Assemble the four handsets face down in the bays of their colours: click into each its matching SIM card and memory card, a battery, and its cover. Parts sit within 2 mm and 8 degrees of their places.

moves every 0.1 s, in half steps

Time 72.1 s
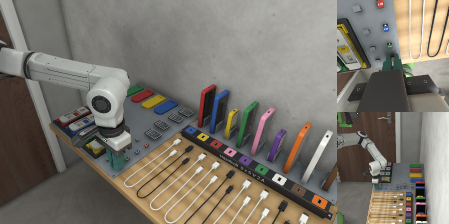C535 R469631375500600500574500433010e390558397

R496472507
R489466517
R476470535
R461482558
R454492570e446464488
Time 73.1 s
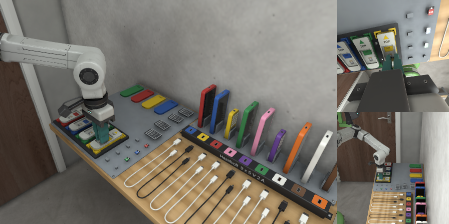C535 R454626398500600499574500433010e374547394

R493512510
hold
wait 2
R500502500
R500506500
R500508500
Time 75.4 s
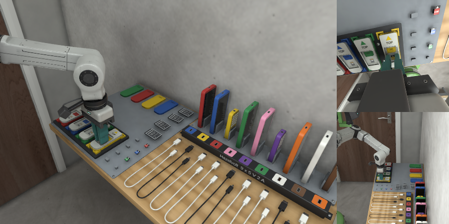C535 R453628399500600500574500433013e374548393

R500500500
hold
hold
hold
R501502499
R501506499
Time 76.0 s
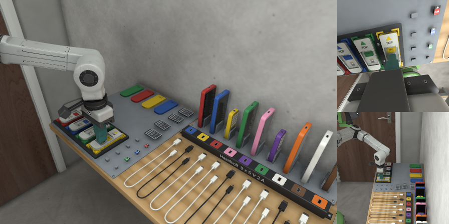C535 R453628399500600500574500433000e374548393

R501512499
R500516500
R500514500
hold
R500510500
R500506500
R500502500
hold
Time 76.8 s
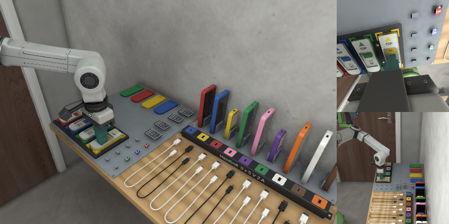C535 R454630399500600500574500433000e374549393

hold
R500486500500500500519
R503472497
R516472487e513484513
R534482475
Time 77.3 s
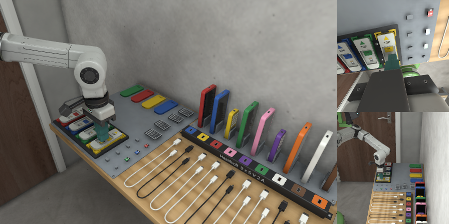C535 R456625397500600500574500433005e375547394

R551492461
R563498453500498500500
R566500453
R561504457
R548510464
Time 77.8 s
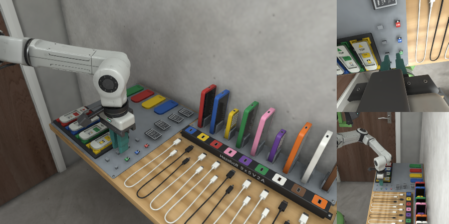C535 R470625387500600500575500434019e390552399

R537514472e541516507
R521516485501498499500e525510503
R511518492
hold
hold
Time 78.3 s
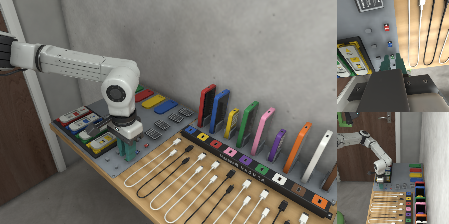C535 R476629383500600500575500434019e396555400

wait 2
R500500500
R500504500500502500500
R499512499500504500500
R499516499
R499514499
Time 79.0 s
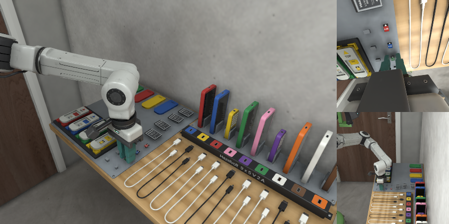C535 R475631383500600500574500433019e396556399

R500508500
hold
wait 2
R501500499500500500489
hold
hold
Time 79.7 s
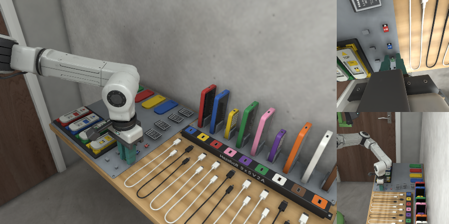C535 R476632382500600500574500433019e396557399

hold
hold
hold
hold
hold
R499492499500500500497
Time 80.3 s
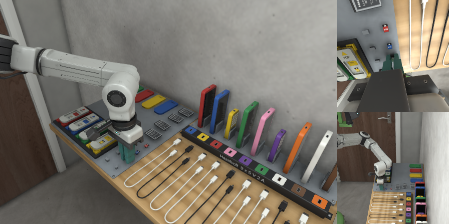C535 R476632382500600500574500433010e396557399

R499482499
R491470506
R481462515
R461468532
R439480549
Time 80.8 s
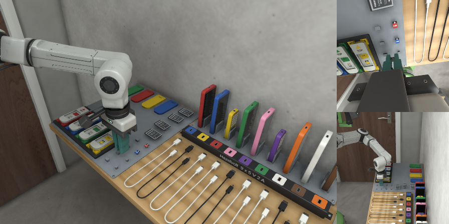C535 R470625387500600500574500433010e391552399

R423492561e421464479
R417498564e422464475
R422500563
R424500560
R432502553
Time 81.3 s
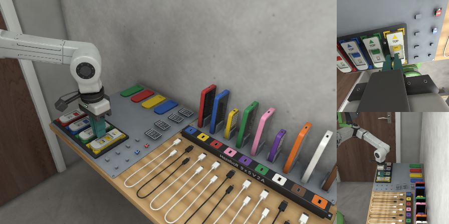C535 R449624403500600500574500433010e372544392

R444506543
R460512531
R476518518
R489514508
R497506503
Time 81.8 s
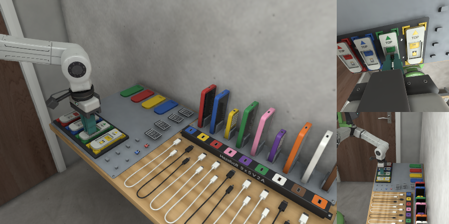C535 R442627409500600500574500433010e365544388

hold
R500500500
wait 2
R500502500
R500506500
R500508500
R500508500
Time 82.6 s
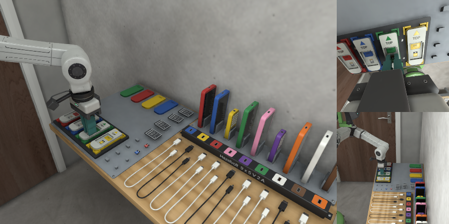C535 R442628409500600500574500433010e366545388

R500506500
hold
R501500499
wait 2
R500500500500500500503
hold
R500496500e500492503
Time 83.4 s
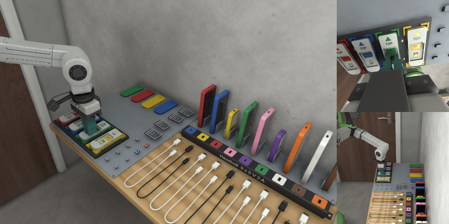C535 R442630409500600500574500433010e366545388

R500490500e501488504
R500488500
hold
hold
hold
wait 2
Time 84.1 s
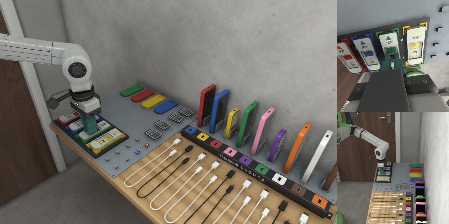C535 R442628409500600500574500433013e366544389

R500500500500514500487
R501500499500524500500
R501498499500520500500
R500500500
R500506500
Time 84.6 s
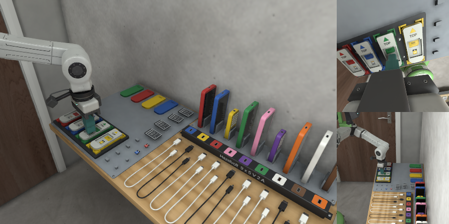C535 R442628410500600500565500424000e366543389

R499512499500498500500
R500510497500486500500
R500504500500474500500
R500502500500480500500
hold
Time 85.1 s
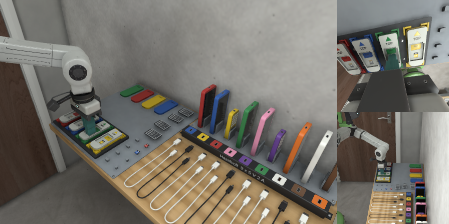C535 R442630409500600500574500433000e366545388

R501506499500498500500
R501512499
hold
hold
R501508499
R501504499
R501502499
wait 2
R501486499500500500519
R506470497
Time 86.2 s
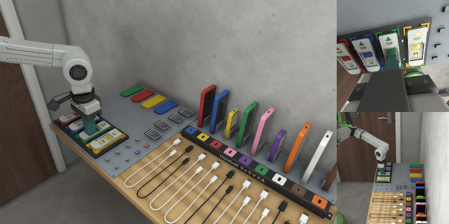C535 R442629409500600500574500433000e366545388

R521468490e511482514
R544480479e529492524
R568490467e552508533
R585496458e568520537
R594498456e579524538
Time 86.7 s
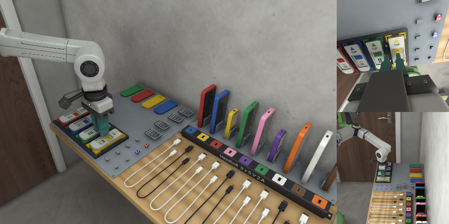C535 R453624404500600500575500433019e376545395

R595500454e585524535
R591502456e586522531
R584502460e583520525
R570508465
R555516474
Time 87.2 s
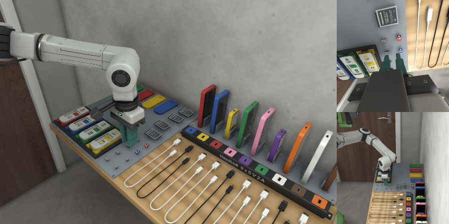C535 R478625392499600500574501433019e397551402

R533522485
R516520493
R506512497
R501504499
hold
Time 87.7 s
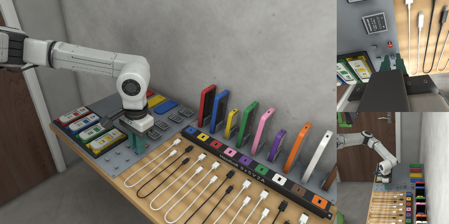C535 R482629390500600500574500433019e402554402

hold
hold
R500508500
R500516500
R500516500
R500510500
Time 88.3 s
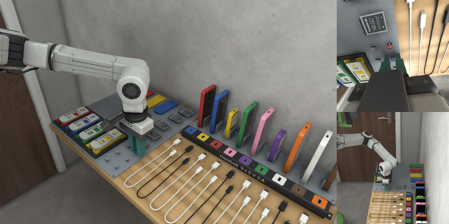C535 R482632390500600500575500433019e402555402

R500506500
hold
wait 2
R499498499500500500489
hold
R500500500
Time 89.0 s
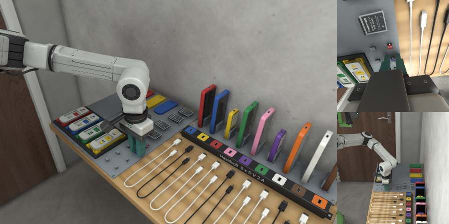C535 R482632390500600500574500433019e402556401

hold
R500500500
hold
hold
hold
R500492500500500500497
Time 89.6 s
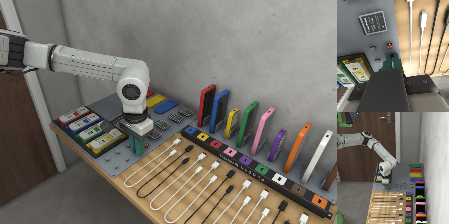C535 R482632390500600500574500433010e402556401

R500482500
R491470506
R476460512e472470505
R452462528e446464499
R425478543e422468486
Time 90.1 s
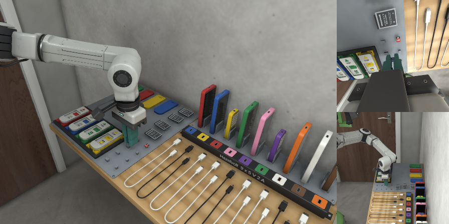C535 R475624394500600500574500433010e396550402

R406492553e408474475
R402498557e407478468
R400500556e413476465
R402498557e420474464
R403498556e430476463
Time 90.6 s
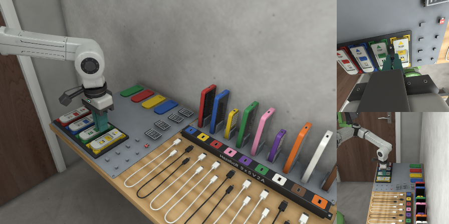C535 R449623409500600500574500433010e373544394

R406500553e437480461
R413504549e448486464
R429508542e461492471
R449514531500502500500e476496481
R470520518e489506489
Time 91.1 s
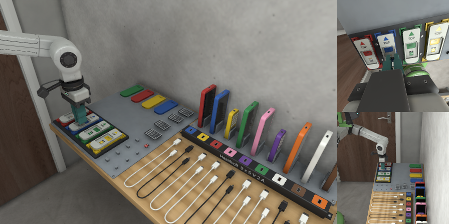C535 R431626420500600500574500433010e361540386

R487518507
hold
hold
hold
R500502500
R500506500
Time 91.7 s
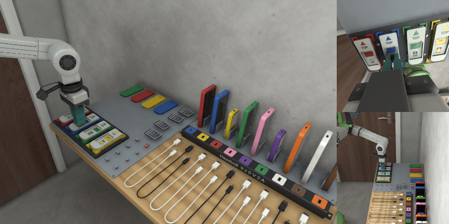C535 R430628420500600500574500433010e360542385

R500508500
R500508500
R500506500
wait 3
R500500500500500500503
hold
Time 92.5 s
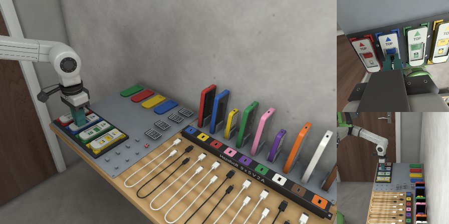C535 R430630420500600500574500433010e361543385

R500496500
R500490500
R500488500
hold
hold
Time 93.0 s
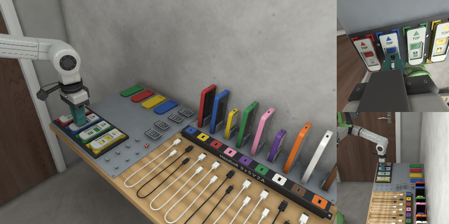C535 R430628420500600500574500433013e360542385

hold
hold
hold
R499500499500500500487
hold
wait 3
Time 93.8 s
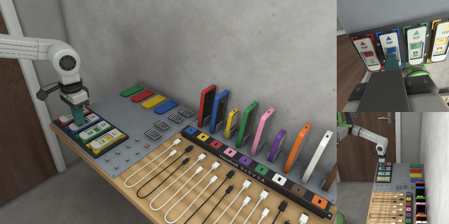C535 R430628420500600500574500433000e360542385

hold
R500502500
R501506499
R501512499
R501516499
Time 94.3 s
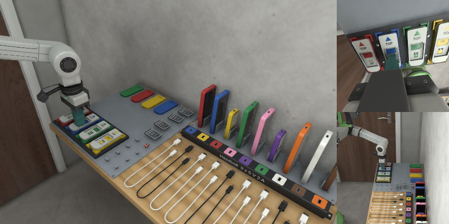C535 R430629420500600500574500433000e361543385

R500514500
hold
R500510500
R500506500
R500504500
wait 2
R500486500500500500519
R504470499
R520466492
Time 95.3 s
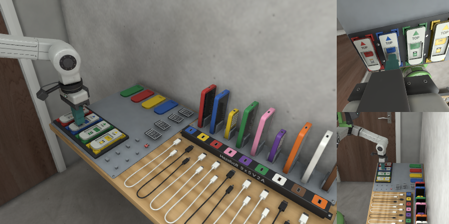C535 R430627420500600500574500433000e360542385

R541476482e520488520
R567488474e536496531
R584494468
R594498464
R595500463
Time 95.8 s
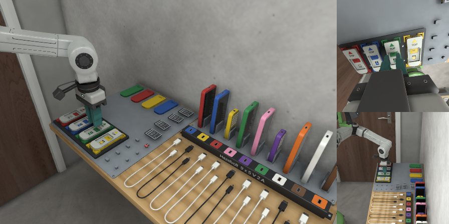C535 R448623413500600500574500433019e371542393

R595500463e575516539
R595500463e579514538
R595498463e583516533
R594500464e586518528
R589500466e583516522
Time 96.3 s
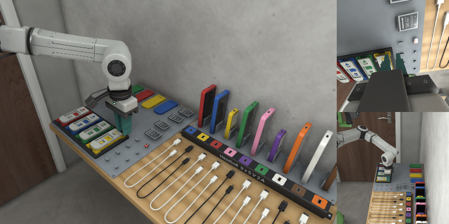C535 R473624404500600500574500433019e392547402

R582504467e578516516
R567512474e565518509
R550520482e551518503
R528522489e530516499
R513522493e514512497
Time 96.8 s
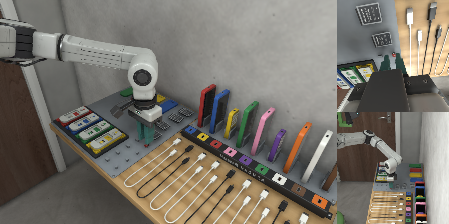C535 R488627398500600500574500433019e408551404

R504512499
hold
R500500500
R500500500500498500500
hold
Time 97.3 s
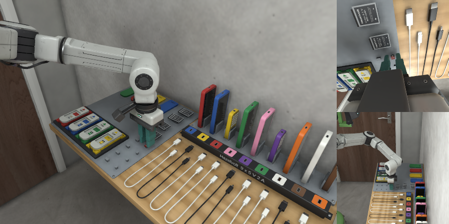C535 R489629397500600500574500433019e409552404

hold
R499508499
R500514500
R500516500
R500512500
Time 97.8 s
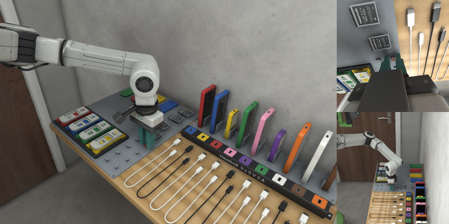C535 R489631398500600500574500433019e409553403

hold
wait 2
R500498500500500500489
hold
hold
R499500499
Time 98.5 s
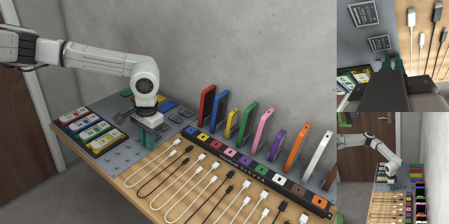C535 R489632398500600500574500433011e409554403

hold
hold
R500494500500500500497
R500482500
R493468504
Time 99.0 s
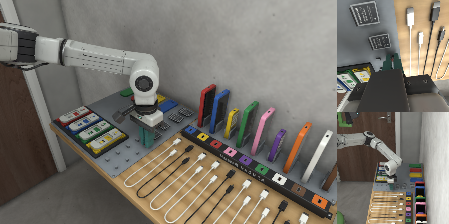C535 R489631397500600500574500433010e409553404

R480458508
R456462521
R428476535e428470495
R409490542
R403496547
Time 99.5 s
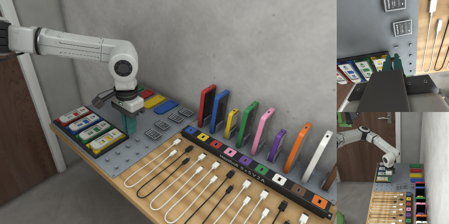C535 R472623405500600500574500433010e394547403

R402498546
R401500547e417478469
R402500546
R403500547
R402500546
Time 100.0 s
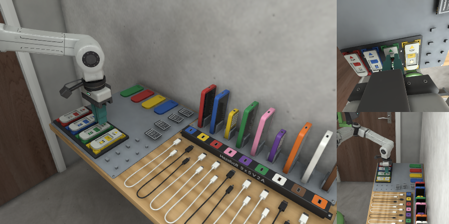C535 R447623418500600500574500433010e373543394

R402500546
R405500546e447480466
R409498544
R418502539
R433510532
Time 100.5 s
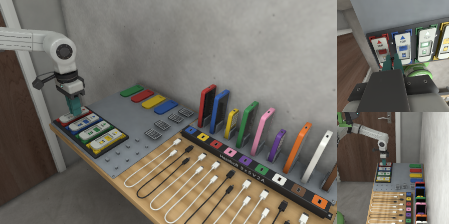C535 R423624429500600500574500433010e359539385

R455518522
R474522511
R490518504
R496508501
hold
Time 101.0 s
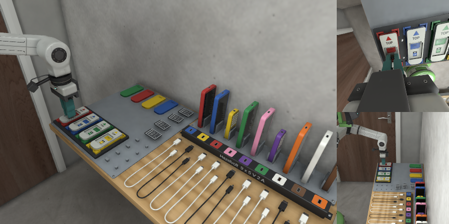C535 R418628431500600500574500433010e358542382

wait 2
R500502500
R500506500
R500510500
R500510500
hold
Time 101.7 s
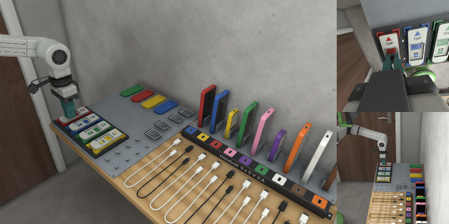C535 R418629431500600500574500433010e358543382

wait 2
R500500500500500500503
hold
R500496500
R501490499
R500488500
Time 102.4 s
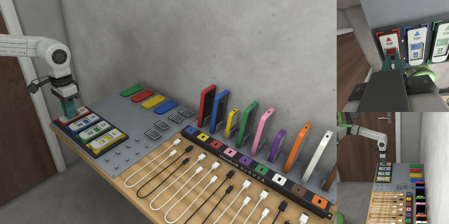C535 R418629431500600500574500433013e358542382

hold
R500498500
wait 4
R500498497500500500487
hold
R499500499
hold
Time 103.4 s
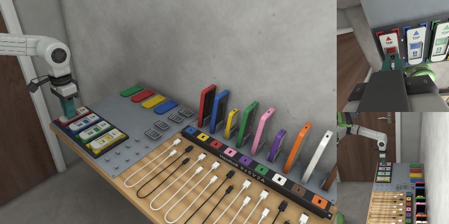C535 R418628431500600500574500433010e357542382

R499506499
R500510500
R500514500e501500501
R501516499
hold
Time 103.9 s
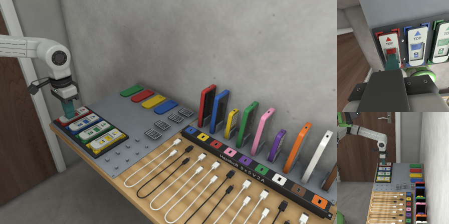C535 R418630431500600500574500433000e358542382

R500512500500500500500
R500508500
R500504500
R500502500
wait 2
R500486500500500500540
R503470497500500500540
R521464493500500500540
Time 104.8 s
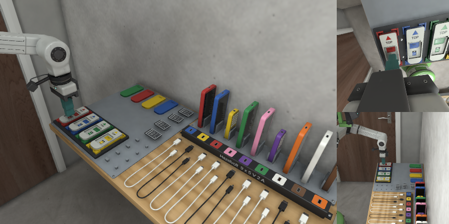C535 R418626431500600500575500433000e357541382

R545474486500500500540
R574486481500500500540
R591494475500500500540e546504539
R602498473500500500540e558506544
R601498471500500500534e563508544
